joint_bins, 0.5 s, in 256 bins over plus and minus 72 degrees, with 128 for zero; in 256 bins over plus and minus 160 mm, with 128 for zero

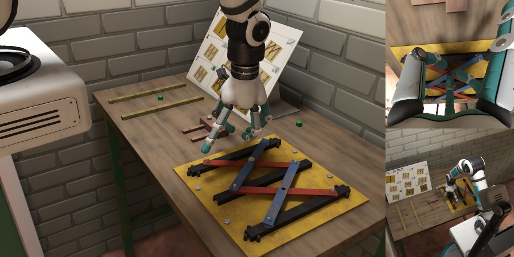R joints 2 42 113 -1 24 62, 530 -15 69, 0 -1 -100, 45 -89 1, 26, tips 0 -21 132, 112 -37 130, 13 17 133, -12 17 132, -110 -36 131. Torso joints 770. Base. Camera 40 -538 512, 48 71 -52, 83 -56 0

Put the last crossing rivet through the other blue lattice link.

105 133 116 128 134 167 42 128 128 128 128 128 128 128 128 128 128 128 128 127 128 127 128 128 128 128
